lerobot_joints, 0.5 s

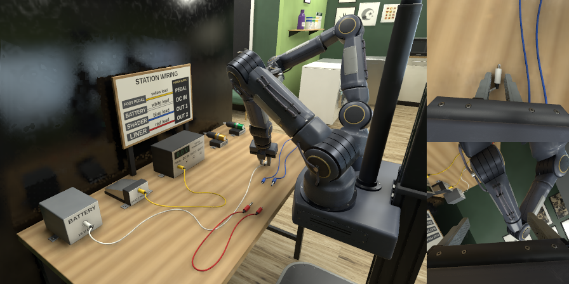R joints 2 17 -1 102 51 84 85, 396 -72 1167, -16 94 -31, -93 -4 36, 110. L joints -16 57 17 113 -64 10 6, 375 -101 836, 7 -46 -89, -99 -16 0, 24. Torso joints 529. Base. Camera -54 914 1398, 53 -75 -39, -82 -57 -1
{"right_j1.pos": 2.2, "right_j2.pos": 16.6, "right_j3.pos": -1.2, "right_j4.pos": 102.2, "right_j5.pos": 50.6, "right_j6.pos": 83.6, "right_j7.pos": 84.7, "right_grip.pos": 100, "left_j1.pos": -15.9, "left_j2.pos": 56.8, "left_j3.pos": 17.0, "left_j4.pos": 112.7, "left_j5.pos": -63.6, "left_j6.pos": 10.4, "left_j7.pos": 5.6, "left_grip.pos": 22, "t1.pos": 529.2, "forward.pos": 0.0, "left.pos": 0.0, "turn_left.pos": 0.0}

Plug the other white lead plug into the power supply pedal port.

{"right_j1.pos": 2.2, "right_j2.pos": 16.6, "right_j3.pos": -1.2, "right_j4.pos": 102.1, "right_j5.pos": 50.6, "right_j6.pos": 83.6, "right_j7.pos": 84.7, "right_grip.pos": 100, "left_j1.pos": -15.7, "left_j2.pos": 56.8, "left_j3.pos": 17.2, "left_j4.pos": 112.7, "left_j5.pos": -63.5, "left_j6.pos": 10.7, "left_j7.pos": 5.4, "left_grip.pos": 0, "t1.pos": 529.2, "forward.pos": 0.0, "left.pos": 0.0, "turn_left.pos": 0.0}
